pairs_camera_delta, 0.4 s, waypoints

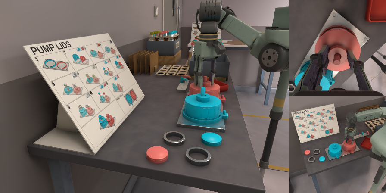R 229 -60 786, 2 94 35, 95 -13 28, 42. Base. Camera 315, -2 -94 -35

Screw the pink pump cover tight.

position x=+0 y=+0 z=+0 rotation rx=+0.5 ry=+16.5 rz=+6.3 grip=-3 | base forward=+0 left=+0 turn_left=+0.0
